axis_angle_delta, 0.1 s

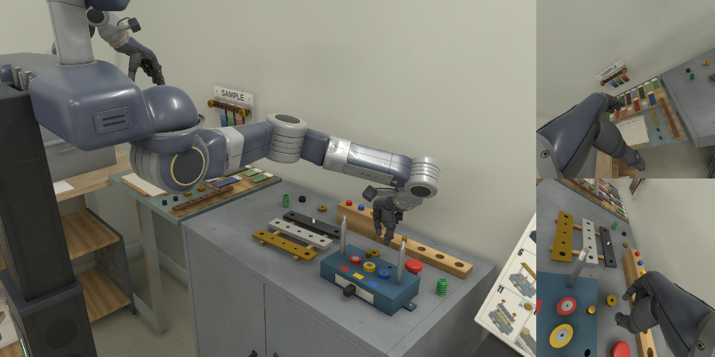R 580 -315 983, 2 2 -100, 50 87 3, 14, tips 15 26 124, 15 67 125, 7 43 71, -10 40 64, -22 40 58. L 323 330 1303, 0 -1 -100, -97 -26 0, 96, tips 15 12 123, 21 -106 124, 4 -106 125, -13 -107 122, -28 -104 102. Base. Camera -253 -840 1555, 60 69 -40, 75 -67 -2

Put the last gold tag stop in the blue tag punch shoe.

right position: 3.0 -0.1 -0.2; rotation: -0.06 -0.02 -1.00 8.7; gripper: 1.4; thumb: 0.0 0.0 0.0; index: 0.0 0.0 0.0; middle: 0.0 0.0 0.2; ring: 0.0 0.0 0.1; little: 0.1 0.0 0.2
left position: 0.0 0.0 0.0
base: 0.0 0.0 0.0
